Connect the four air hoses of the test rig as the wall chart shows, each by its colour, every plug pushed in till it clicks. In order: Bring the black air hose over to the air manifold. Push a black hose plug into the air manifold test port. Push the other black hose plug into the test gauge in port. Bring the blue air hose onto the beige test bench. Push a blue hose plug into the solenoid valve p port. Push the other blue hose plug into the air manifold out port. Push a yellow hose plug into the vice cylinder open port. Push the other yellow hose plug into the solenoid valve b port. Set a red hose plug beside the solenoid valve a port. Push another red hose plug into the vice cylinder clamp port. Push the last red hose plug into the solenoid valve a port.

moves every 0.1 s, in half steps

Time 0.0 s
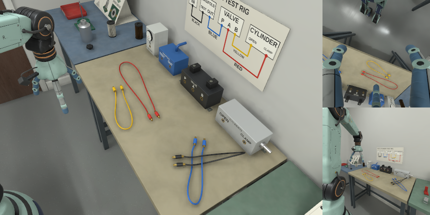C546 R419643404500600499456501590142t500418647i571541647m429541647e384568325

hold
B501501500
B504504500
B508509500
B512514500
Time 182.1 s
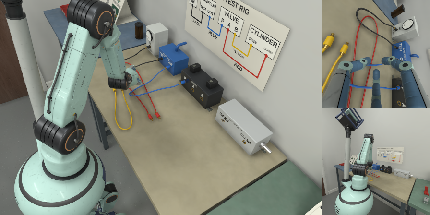C546 R467703497510559580589459519029t500478647i519512647m480511647e452583421

R460528459492462501500
R461534461492464501500
R467536467492470501500
R474534473494476500500
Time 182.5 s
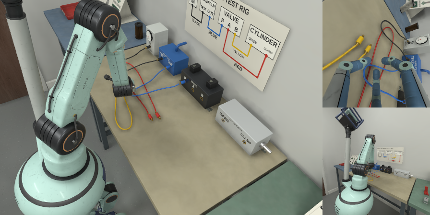C546 R458710488490564576582461543029t500478647i519512647m480511647e457585421

R481526481496482499500
R489516491
R497506497498496501500
R499502498
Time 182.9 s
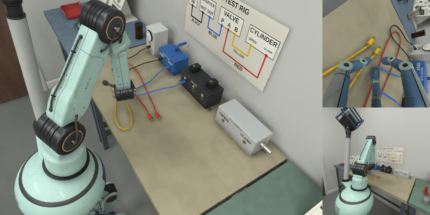C546 R455714486484565574578462551029t500478647i519512647m480511647e459587423

hold
hold
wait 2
R495506521500498500500
R492512543501494497500
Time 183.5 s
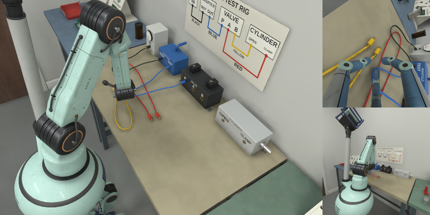C546 R455714487483566574577462551029t500478647i519512647m480511647e459588424

R488516557501490496500
R488520557501486496500
R489526546501488497500
R492528530501492497500
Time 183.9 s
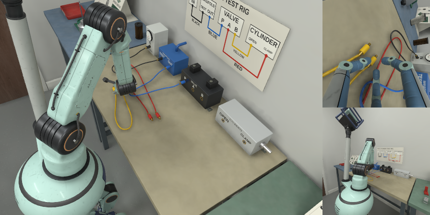C546 R452719498478566572571460558029t500478647i519512647m480511647e459593432

R496524514
R501518504
R500516500
R500516500t500501500i499499500m501499500
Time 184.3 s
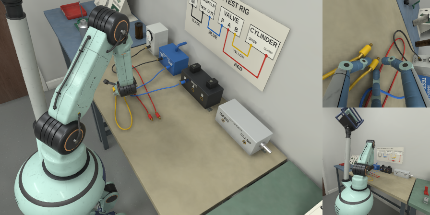C546 R452723500478565572570459558028t500480646i519512647m480511647e460597435

R500516500t500503499i495497498m505497498
R502514499t500504499i491494496m509494496
R503514501t500505499i489493495m510492495
R503512501
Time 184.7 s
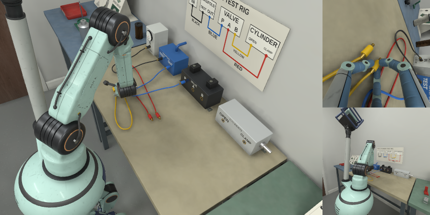C546 R452724500478565572570459558013t500487643i512507643m486511645e461598436

Rm507492496
hold
Rm507491496
hold
R503508501
R503504501502500499500
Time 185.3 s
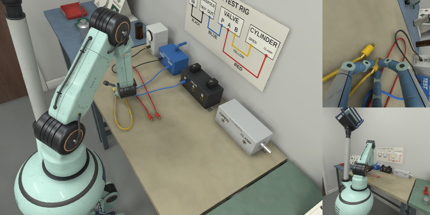C546 R452725500478565572570459558012t500488643i511506643m487511645e461599436

R502496499504500501500
R502490499512500504500
R501484497521500505500i500501500m504493497
R502476495523500507500t500503498i503503502m501495499
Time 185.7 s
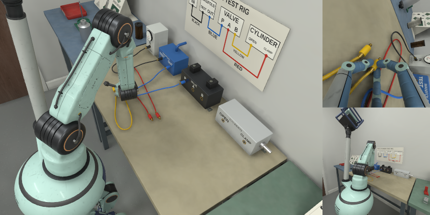C546 R452722500476558578571456555011t500485645i509505642m488509645e464600436

R502472495523500507500
R501468496521500505500t500502499i503501502m499496500
R501468497518500504500t500503499i500499500m501496499
R500478500512500504500t500501500i502500501m499497500
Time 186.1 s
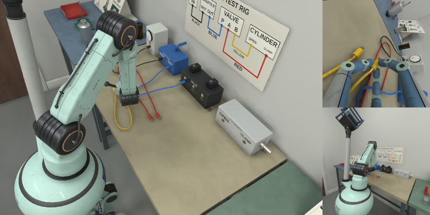C546 R452715499474544586573451547015t500484645i512507644m485509646e467601435

Rt500503499i500500501m501497499
R500500500
Ri499500500m502497499
R502500495
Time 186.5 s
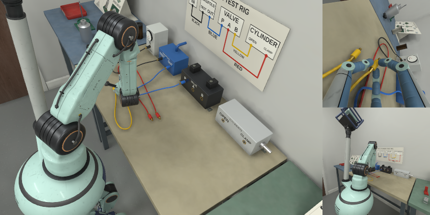C546 R452714500474542587574451546015t500484645i512507645m484508646e467601435

R513500476500496500500t500504499i499499499m504497498
R529498456500490500500
R542498437500488500500
R549498422500488500500t500504498i498499499m505495498
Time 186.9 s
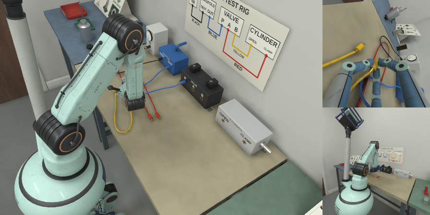C546 R457713491469542585571451550014t500485645i511506644m485509646e473601428

R552498412499488498500t500505498i497499499m506494497
R555498409497488499500t500506497i496498498m507494496
R555498409498490501500t500507497i496498498m508493496
R556498406500494500500t500508496i495497497m509492495
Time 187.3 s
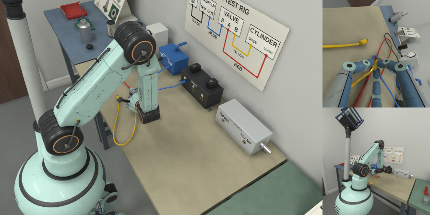C546 R469713471462542583567451556011t500486645i508505643m486509646e483600414

R558498404t500509496m510491495
R555498407m510491494
R555496407498502501500i497498499
R556496406497506499500i498498499
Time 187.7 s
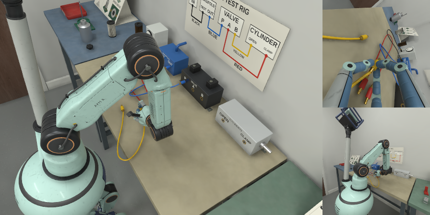C546 R481712450462542583567451555010t500486645i507504642m486509646e489600398

R558498406497510499500
R559498408498514501500
R560498409498518501500
R562498411497524499500
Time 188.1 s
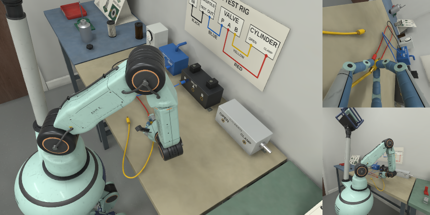C546 R494711430471543586573451548009t500486645i507504642m486509646e492600382

R563498419497530499500
R564498429496536501500
R561498445496538501500
R558500459496538499500t500508496i501500500m508492495
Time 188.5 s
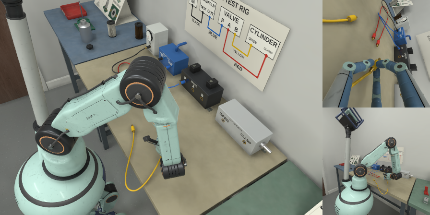C546 R508711415494544589583453529009t500486645i507504642m486509646e491599370

R554500473496538499500t500509495i500499500m509491494
R554500485496538501500i499499500m510491494
R554500496496538501500
R554500504496538501500i498499499
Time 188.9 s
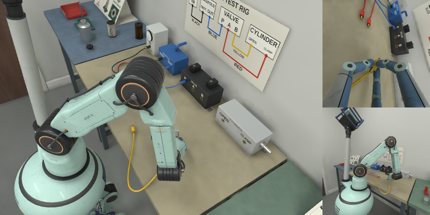C546 R521711411519547586589454506010t500487645i508504643m486509646e489597369

R556502515494538502500
R557502523494538502500
R560502532494538502500
R564502537495538504500
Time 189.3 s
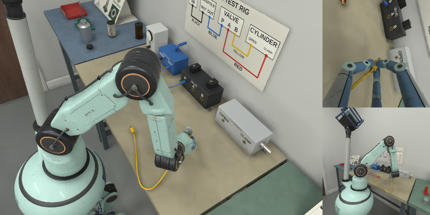C546 R534712415540551576588455483010t500487645i508504643m486510646e488596376

R566504543495538504500
R569504546495538504500
R570506550496538506500
R570506550496538506500
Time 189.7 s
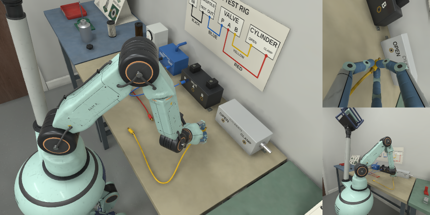C546 R550714424557556560582458461009t500487645i508504643m486510646e487595388

R569506546496534506500
R561506540496530506500t500509495i499500500m509489494
R547504530498524505500
R534504524499518504500
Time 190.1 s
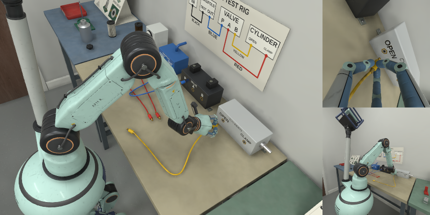C546 R564715431566560544573460445010t500487645i508504643m486510646e487597398

R519502512499512503500
R508500506t500507496i501500501m508490495
Rt500505497i503502502m506491496
hold
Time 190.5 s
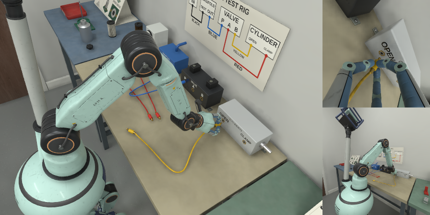C546 R566715433568561540570461441011t500487644i509504644m486510646e487598400

Ri501501501
Ri499500499m506492496
Rt500503499i500500499m503494498
hold
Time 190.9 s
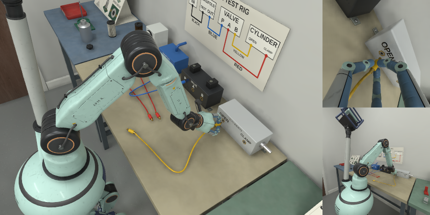C546 R566715433568561540570461441012t500486644i510505644m486510646e487598400

hold
R502496512500504500500
R503494522501506497500
R504496518499504498500
